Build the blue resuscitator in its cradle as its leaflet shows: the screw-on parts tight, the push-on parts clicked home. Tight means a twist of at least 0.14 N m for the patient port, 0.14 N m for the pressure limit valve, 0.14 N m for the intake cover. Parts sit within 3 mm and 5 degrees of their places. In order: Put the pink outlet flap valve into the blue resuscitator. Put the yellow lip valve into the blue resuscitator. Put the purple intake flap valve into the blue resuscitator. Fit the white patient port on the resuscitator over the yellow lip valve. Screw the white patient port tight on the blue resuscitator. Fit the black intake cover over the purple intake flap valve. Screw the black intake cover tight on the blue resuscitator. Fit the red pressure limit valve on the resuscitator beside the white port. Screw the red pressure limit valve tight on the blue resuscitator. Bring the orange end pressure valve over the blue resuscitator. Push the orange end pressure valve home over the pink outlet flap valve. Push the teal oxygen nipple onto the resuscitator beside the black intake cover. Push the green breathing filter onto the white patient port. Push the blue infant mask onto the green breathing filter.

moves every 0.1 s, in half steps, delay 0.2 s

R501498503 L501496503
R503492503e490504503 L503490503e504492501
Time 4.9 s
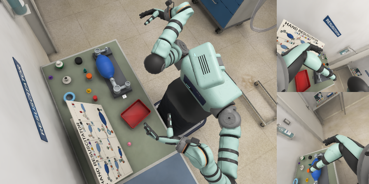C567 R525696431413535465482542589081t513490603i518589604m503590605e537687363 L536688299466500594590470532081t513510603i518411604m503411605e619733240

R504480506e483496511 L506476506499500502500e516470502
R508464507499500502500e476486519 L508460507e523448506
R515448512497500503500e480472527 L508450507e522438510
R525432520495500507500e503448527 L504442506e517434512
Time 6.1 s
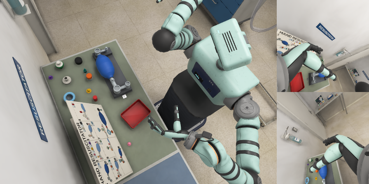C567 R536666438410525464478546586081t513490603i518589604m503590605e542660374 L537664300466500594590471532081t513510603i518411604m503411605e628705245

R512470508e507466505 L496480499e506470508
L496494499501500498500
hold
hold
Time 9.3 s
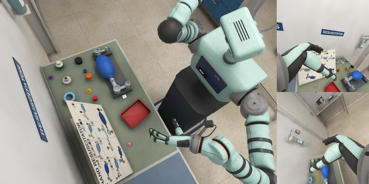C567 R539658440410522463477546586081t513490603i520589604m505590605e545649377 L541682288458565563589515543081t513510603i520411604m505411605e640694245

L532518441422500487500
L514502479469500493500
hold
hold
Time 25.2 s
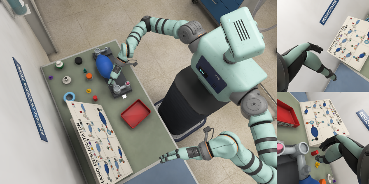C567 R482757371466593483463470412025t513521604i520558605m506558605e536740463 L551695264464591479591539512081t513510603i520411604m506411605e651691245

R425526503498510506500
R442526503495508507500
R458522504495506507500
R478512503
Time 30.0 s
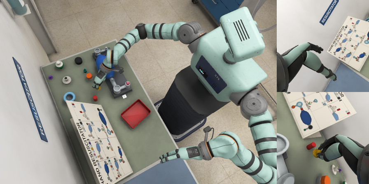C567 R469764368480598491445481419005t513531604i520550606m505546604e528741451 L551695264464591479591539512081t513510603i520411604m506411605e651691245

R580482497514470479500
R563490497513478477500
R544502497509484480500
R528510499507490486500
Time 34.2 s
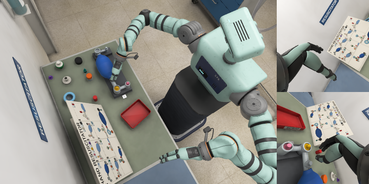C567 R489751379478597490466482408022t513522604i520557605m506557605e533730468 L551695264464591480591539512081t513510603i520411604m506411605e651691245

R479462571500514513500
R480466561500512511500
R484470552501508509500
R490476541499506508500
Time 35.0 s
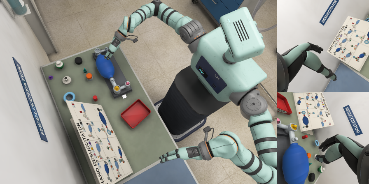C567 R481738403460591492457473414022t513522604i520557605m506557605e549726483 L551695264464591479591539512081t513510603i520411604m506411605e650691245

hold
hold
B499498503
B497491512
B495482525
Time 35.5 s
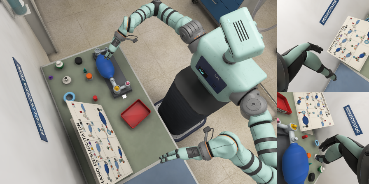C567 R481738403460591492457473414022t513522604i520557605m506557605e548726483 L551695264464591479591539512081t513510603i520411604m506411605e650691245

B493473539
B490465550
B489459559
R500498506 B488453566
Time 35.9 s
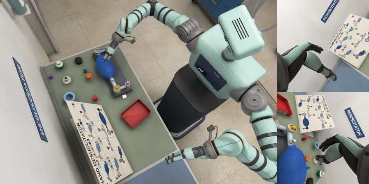C567 R478738398460591489463474411022t513522604i520557605m506557605e539726484 L558695265465591477590539519081t513510603i520411604m506411605e658691254

B487450571
B487448574
B487448574
B487450572
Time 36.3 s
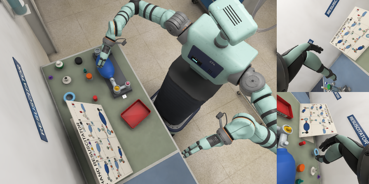C567 R470738388463591482481473405022t513522604i520557605m506557605e513726483 L575695273470591471585539536081t513510603i520411604m506411605e675691281

B488454566
B489459558
B491466548
B493474537
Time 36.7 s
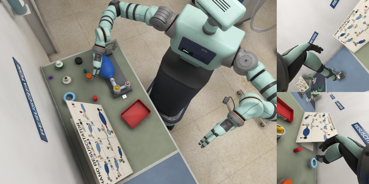C567 R463738374468591474502473404022t513522604i520557605m506557605e485726476 L590695285478591465575539553081t513510603i520411604m506411605e687692314

B495483525
B498492511
hold
hold
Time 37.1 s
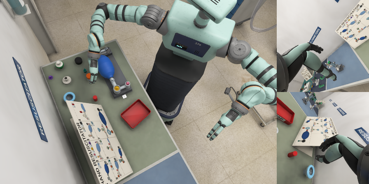C567 R461739365472591470514473405022t513522604i520557605m506557605e471726469 L598695292482591462568539562081t513510603i520411604m506411605e691692333

hold
hold
hold
hold
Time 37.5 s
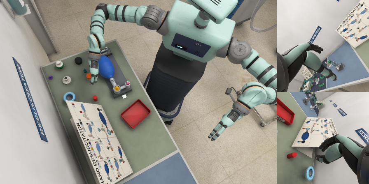C567 R462738365472591470514474405022t513522604i520557605m506557605e470726470 L599695291482591462568539562081t513510603i520411604m506411605e691691333

hold
hold
R472510513501502503500
R439524527505504504500
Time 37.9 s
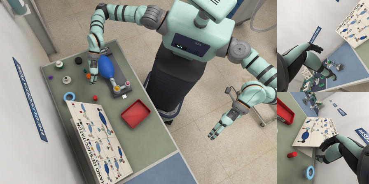C567 R461738365472591470514473405022t513522604i520557605m506557605e470726470 L598695292482591462568539562081t513510603i520411604m506411605e691691333

R416536538506506506500
R404540542504506508500
R400542543504508508500e513528505
R400542543504510506500e508524496
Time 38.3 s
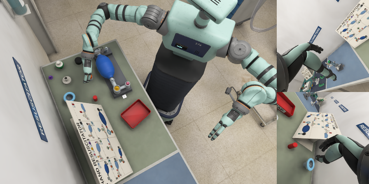C567 R449744370469591473512476404022t513522604i520557605m506557605e472728473 L598695292482591462568539562081t513510603i520411604m506411605e691691333

R400540543504510506500e503518491
R398538542506510506500e498514482
R400536541508510507500
R406534538509510505500
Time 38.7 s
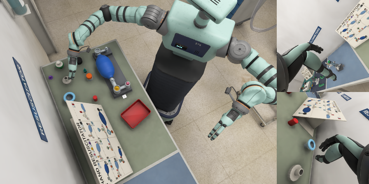C567 R427754379464591478508479402022t513522604i520557605m506557605e474733473 L598695292482591462568539562081t513510603i520411604m506411605e691692333

R416528534511510504500
R429524528513510505500
R443516522511508504500
R458510517509506503500
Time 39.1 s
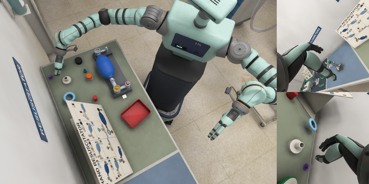C567 R406762387460591486502486401022t513522604i520557605m506557605e472733467 L598695292482591462568539562081t513510603i520411604m506411605e691692333

R477504511
hold
R502496501502500501500
hold
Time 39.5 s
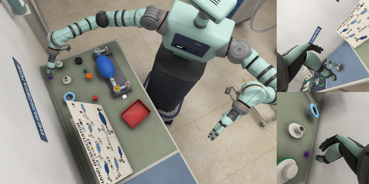C567 R395766391458591494498492400022t513522604i520557605m506557605e470732461 L598695292482591462568539562081t513510603i520411604m506411605e691691333

hold
hold
hold
R492524497
R483550494497502501500
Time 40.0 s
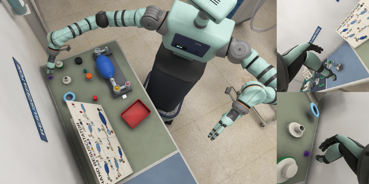C567 R395766391458591495498493400022t513522604i520557605m506557605e470732461 L598695292482591462568539562081t513510603i520411604m506411605e691691333

R482556491
R484550490500500500500
R493538495
R500526500
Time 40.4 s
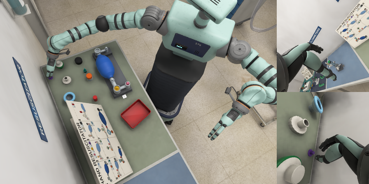C567 R392775390458591494497492400022t513522604i520557605m506557605e470736455 L598695292482591462568539562081t513510603i520411604m506411605e691692333

R504512501
hold
hold
hold
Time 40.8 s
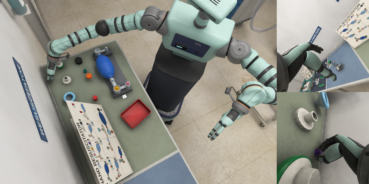C567 R391782389458591494497492400022t513522604i520557605m506557605e471738451 L598695292482591462568539562081t513510603i520411604m506411605e691691333

R502496501500502500500t500502500i500497500m500497500
R504496501500504500500t500504500i500495500m500495500
Ri500495500
Rt500504500i500495500m500495500
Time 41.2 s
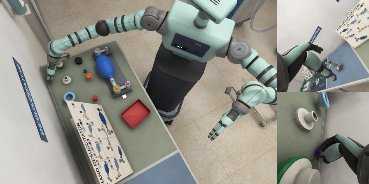C567 R391782389458591495496492400021t513523604i520556605m506556605e471738451 L598695292482591462568539562081t513510603i520411604m506411605e691691333

R502496501t500503500i500495500m500495500
Rt500503500i500495500m500495500
Rt500503500i500494500m500495500
Rt500501500i500499500m500495500
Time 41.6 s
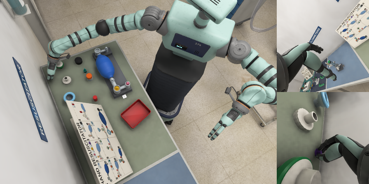C567 R391782389458591495495492400010t513527604i520550606m506550605e471739451 L598695292482591462568539562081t513510603i520411604m506411605e691691333

R503486503i500498499m500499499
R501476503t500506498i499497498m499498498
R502468501t501510497i499496498m499497498
R502468501t500508498i499497499m499498499
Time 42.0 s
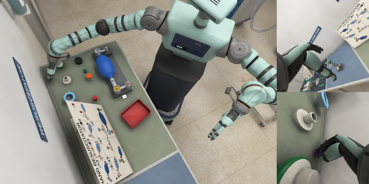C567 R391780389458591495495492400008t513527605i520547605m506547605e471738452 L598695292482591462568539562081t513510603i520411604m506411605e691691333

R504480501m500497499
R504490501
hold
R502496501i500496499
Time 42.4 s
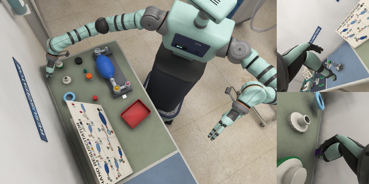C567 R391776389458591495495492400006t513529604i520547605m505547605e470736453 L598695292482591462568539562081t513510603i520411604m506411605e691691333

R506494502
R526476511496498501500
R553458523491494501500t501508498i499496499m500495498
R580454537492492499500t501509497
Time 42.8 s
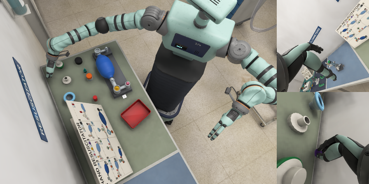C567 R392775389458591494496492400006t513529604i520546605m505547605e470736454 L598695292482591462568539562081t513510603i520411604m506411605e691691333

R598458546494490498500t501510497i499495498
R607464551498488499500m499495498
R608468555503486499500e550490592
R604474559505486498500t501510497i498495498
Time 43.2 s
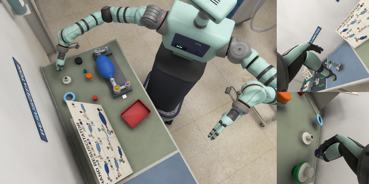C567 R410766397458590487502487401005t513529604i520546605m506547605e476735474 L598695292482591462568539562081t513510603i520411604m506411605e691691333

R604476560508486496500
R603478562510488495500
R600482564511488493500
R594484563509488493500
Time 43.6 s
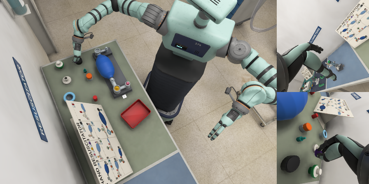C567 R435761412461591488512492401004t513529604i520546605m505546605e491730497 L598695292482591462568539562081t513510603i520411604m506411605e691692333

R587488561507488492500
R574494554503490492500
R562498548500492494500
R544506537499494496500
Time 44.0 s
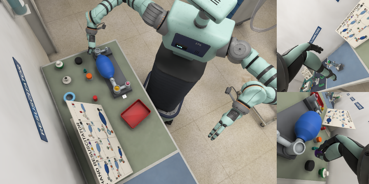C567 R454759425466593490520496402004t513529604i520546605m505546605e505726509 L598695292482591462568539562081t513510603i520411604m506411605e690692333

R529512525499496497500e540512514
R516508514e524516504
Re508508501
hold
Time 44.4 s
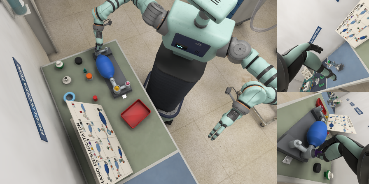C567 R461760430468594488522495403004t513529604i520546605m505546605e513727513 L598695292482591462568539562081t513510603i520411604m506411605e690692333

hold
R502500505501500492500
R506502508498500487500
R504506506497500490500
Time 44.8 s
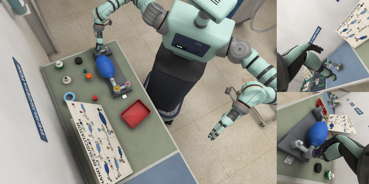C567 R461761430469594488522495403004t513529604i520546605m505546605e514728513 L598695292482591462568539562081t513510603i520411604m506411605e690692333

R503508503499500496500
R501510503
R502508501
R502504501
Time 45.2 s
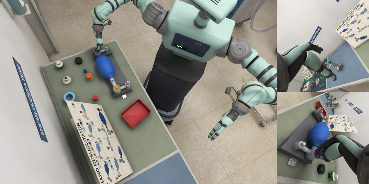C567 R462763431475596487522493403004t513529604i520546605m505546605e513727513 L598695292482591462568539562081t513510603i520411604m506411605e690692333

hold
hold
R499498502
hold
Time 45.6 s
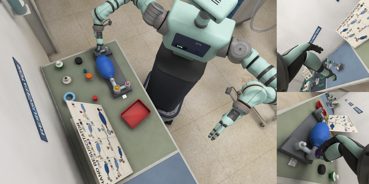C567 R462763431475596487522493403004t512529604i519545605m505546605e513728513 L599695292482591462568539562081t513510603i520411604m506411605e690692333

hold
hold
R501496503
hold
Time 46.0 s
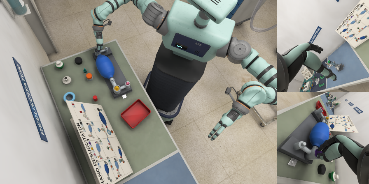C567 R462763431475596487522493403004t512529604i520546605m505546605e513728513 L598695292482591462568539562081t513510603i520411604m506411605e690692333

hold
hold
R502498501
R502502501500502500500t501505499i500498499m500498499
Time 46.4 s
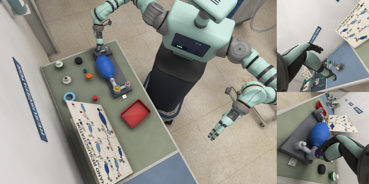C567 R462763431475596487522493403004t512529604i520546605m505546605e513727513 L598695292482591462568539562081t513510603i520411604m506411605e690692333

R499504502500504500500t500499500i500501500m500501500
R499504504
Rt500498500i500502500m500502500
R499504502t500498500i500503501m500502500
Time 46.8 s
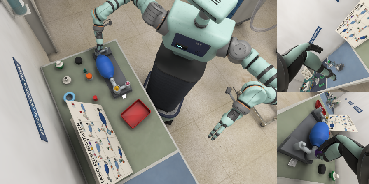C567 R462763431475596488520493402006t512528604i520546605m505547605e513728513 L599695292482591462568539562081t513510603i520411604m506411605e690692333

R499502502t500497500i500505501m500504500
R499492504t501494500i500511501m500508500
R499482502t501495500i501513501
R502472501t501498500i501508500
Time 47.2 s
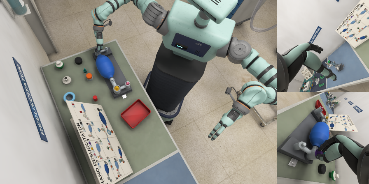C567 R462763431475596488520493402011t512525604i519548605m505550605e513728513 L599695292482591462568539562081t513510603i520411604m506411605e690692333

R502468501i500502500
R502478501
hold
R501496503i500499500
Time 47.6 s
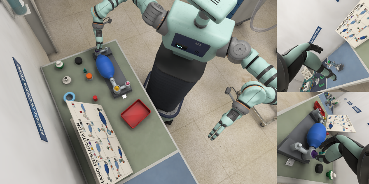C567 R462758431475596488520493402022t513522604i520557605m505556605e512724513 L598695292482591462568539562081t513510603i520411604m506411605e690692333

hold
R496496499499502502500t500497500i500503500m501503500
R475490480500508506500t500491500i500508500m501508500
R449488458499516508500t500486500i500514500m500514500
R430494441494522511500t500483500i500517500m500517500
